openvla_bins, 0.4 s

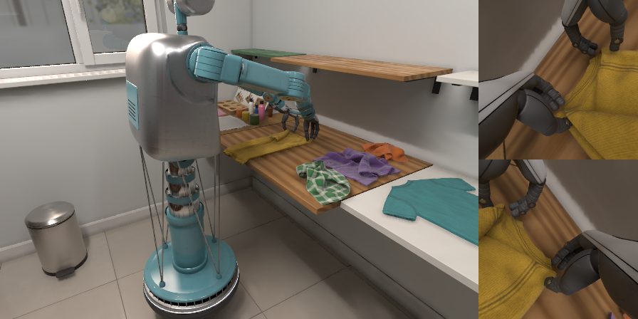R 349 -110 1481, 2 91 42, 69 -32 65, 26, tips 15 26 124, 21 67 125, 4 68 125. L 268 -158 1592, 2 91 41, -98 11 -19, 26, tips 15 -26 124, 21 -67 126, 4 -68 125. Base. Camera 1328, -2 -91 -41

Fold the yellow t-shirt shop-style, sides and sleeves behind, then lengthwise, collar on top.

129 112 119 128 125 126 69 128 128 128 128 128 128 128 128 128 128 109 124 128 129 127 70 128 128 128 128 128 128 128 128 128 128 128 128
